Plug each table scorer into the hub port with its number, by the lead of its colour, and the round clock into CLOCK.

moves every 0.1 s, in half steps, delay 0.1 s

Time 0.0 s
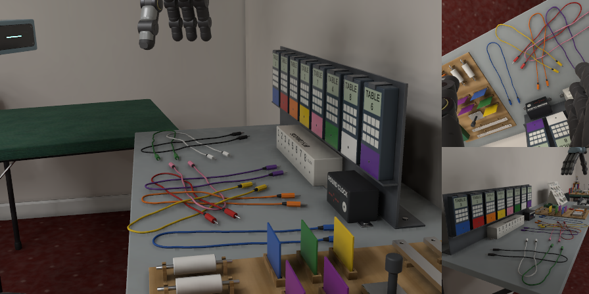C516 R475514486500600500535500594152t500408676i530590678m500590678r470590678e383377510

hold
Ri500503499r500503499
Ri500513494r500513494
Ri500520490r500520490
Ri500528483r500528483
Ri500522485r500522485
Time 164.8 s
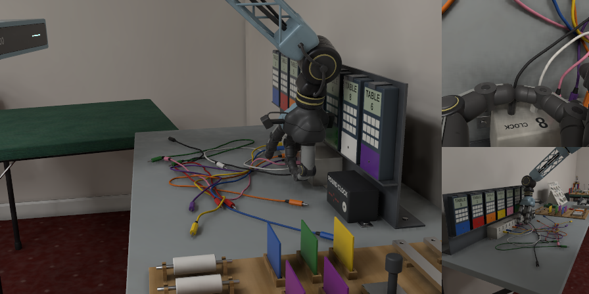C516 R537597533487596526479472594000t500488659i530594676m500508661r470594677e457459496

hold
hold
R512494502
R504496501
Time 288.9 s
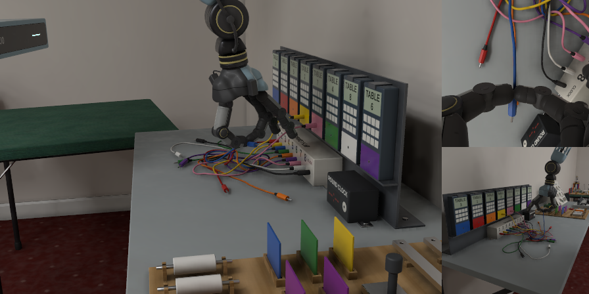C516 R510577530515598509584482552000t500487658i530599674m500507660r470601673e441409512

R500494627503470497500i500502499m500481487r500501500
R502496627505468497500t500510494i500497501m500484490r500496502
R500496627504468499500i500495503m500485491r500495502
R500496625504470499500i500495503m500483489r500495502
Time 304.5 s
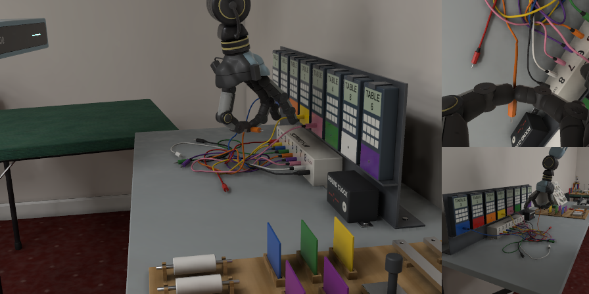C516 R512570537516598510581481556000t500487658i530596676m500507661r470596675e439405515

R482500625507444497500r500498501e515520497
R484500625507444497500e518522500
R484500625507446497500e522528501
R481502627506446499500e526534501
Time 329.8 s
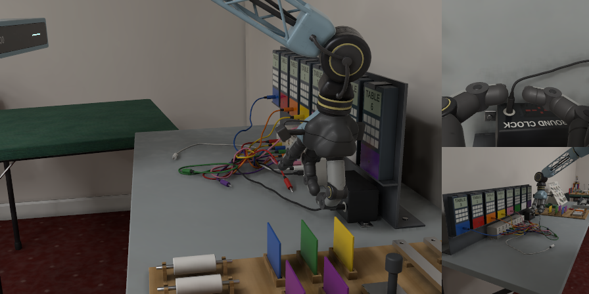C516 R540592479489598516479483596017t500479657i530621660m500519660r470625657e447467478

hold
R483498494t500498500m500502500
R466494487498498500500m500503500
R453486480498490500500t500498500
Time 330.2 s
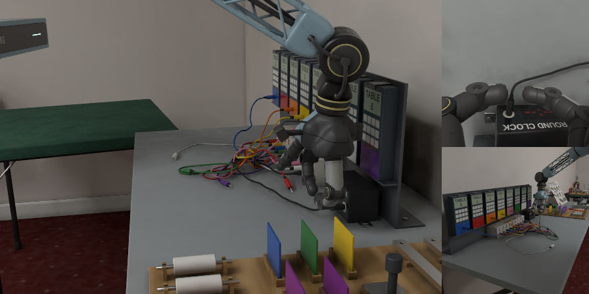C516 R538592479489598515479483596018t500478658i530621660m500520660r470625657e446467477

R453478488497480497500
R469478532493460494500e481446494
R483480578490440492500e500444518
R493488617488430491500e514446538
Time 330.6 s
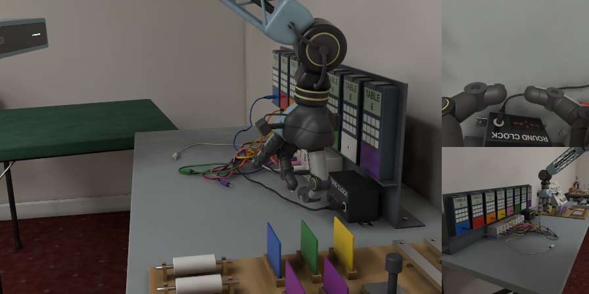C516 R530588481490599509459487590021t500477658i530621660m500522660r470625657e441457473

R493494627488430489500
R490498631490430488500
R489498630495432487500
R489498630497432485500e514464540
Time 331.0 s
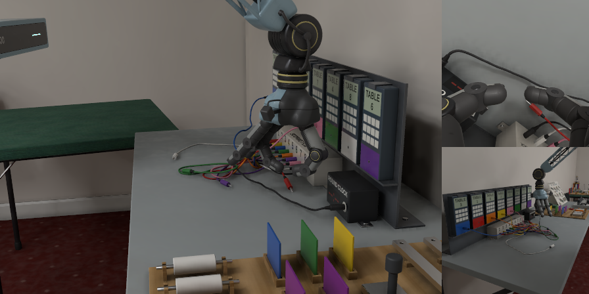C516 R529587507497600498419499559022t500477658i530622660m500522660r470625657e444445482

R489498627497432485500e513474535
R489498627499432485500
R491498619501436486500
R493498592502450490500
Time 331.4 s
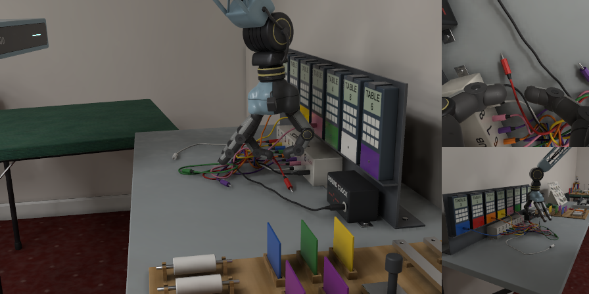C516 R527587533509600497401510513022t500477658i530622660m500522660r470625657e447439490

R495500560504466493500
R498500528503484497500
R498500508
hold
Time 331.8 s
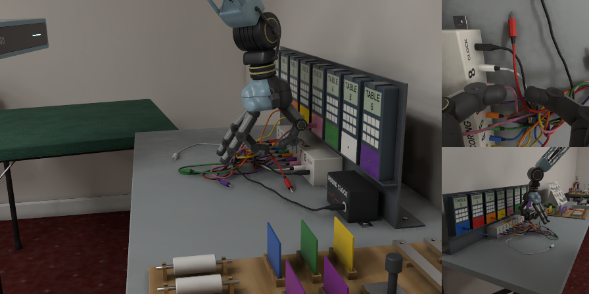C516 R526586544514599501401514492022t500477658i530622660m500522660r470625657e449437494

hold
R500514498
R500528498t500502500i500503497m500498500
R500538498t500506500m500495500e511532496
R502534498e509530496
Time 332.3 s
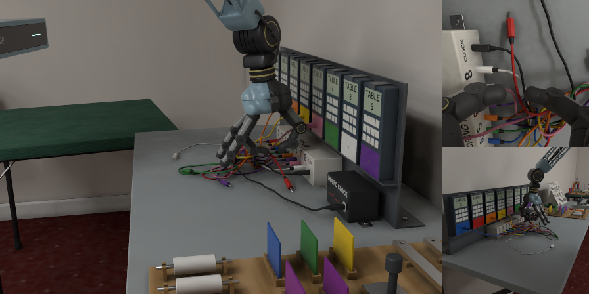C516 R526589544514599501401514493021t500477658i530621660m500522660r470625657e450439495

R500522498m500495500e506518499
Rt500503500m500495500e503504503
Rt500503500m500495500
R500498502t500503500m500495500
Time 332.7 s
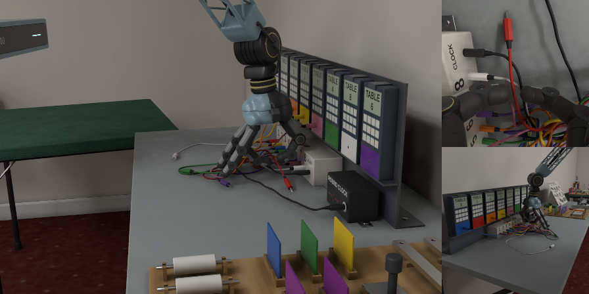C516 R526594544514599501401514493010t500482658i530621661m500516660r470625657e451443494

Rt500504500m500495500
R500498500t500504500m500495500
R498488500t500504500m500495500
R496478499t500505500m500495500
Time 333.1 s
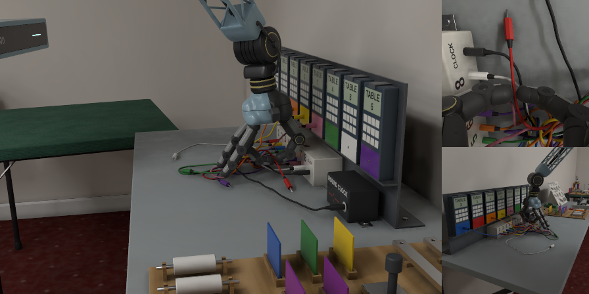C516 R526594544514599501401514493002t500485658i530621661m500510660r470625657e451443494

R496472499t500505499m500494499
R496476499t500503498m500496498r500500501
R496486499t500506496i500501499m500490494r500495504
R498494500t500509494i500497502m500485491r500493506
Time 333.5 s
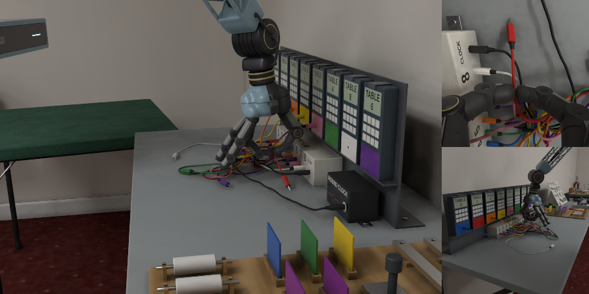C516 R526589544514599501401514493000t500487660i530621661m500509662r470625656e450439494

Rt500510494i500494505m500485491r500490509
Ri500493505r500493505
Ri500495503r500495504
Ri500496503r500494504
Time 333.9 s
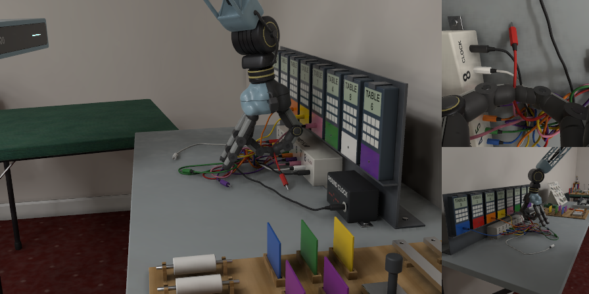C516 R526589544514599501401514493000t500489658i530613667m500507660r470613666e449439494

R497492497500502502500i500493504r500493504
R489476494501504506500i500493504r500495503
R479460483500510510500i500497502r500495503
R466454466499514512500i500496502r500494503
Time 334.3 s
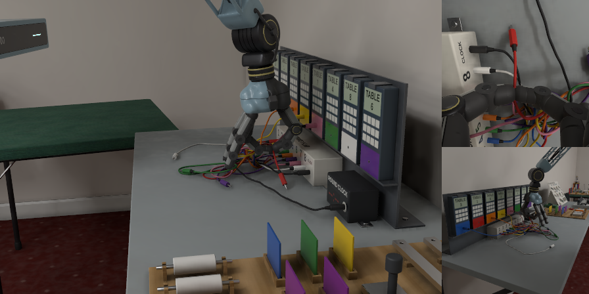C516 R525587543512599501401512494000t500489658i530605672m500507660r470606671e448437493

R457462450499518512500i500496502r500495502
R449480430501520513500i500497501r500497502e461482455
R448498419502520511500i500497501r500496502e460492449
R447506415500518510500i500496502e459496450
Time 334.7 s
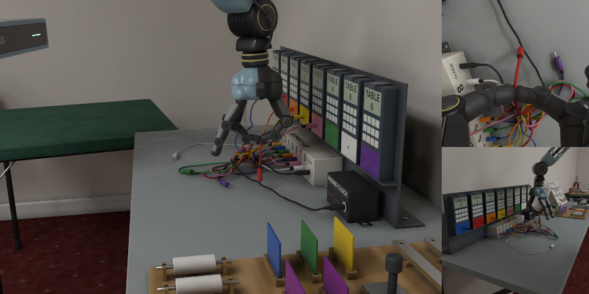C516 R516579534504600500400504506000t500489658i530601674m500507660r470600674e442431487

R448506417500518508500i500495502r500498500
R446506419502518509500i500496502r500499500
R452514426502518509500i500497501r500498501
R464534447500514508500
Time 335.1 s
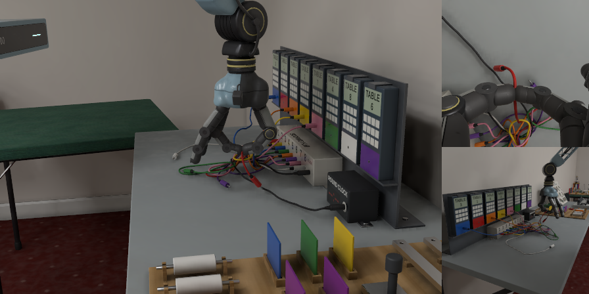C516 R505580516498600501402498520000t500489658i530596676m500507660r470597675e433430477

R480554477501510506500
R495564503
R504562517r500499500e531546507
R507556524e532540513
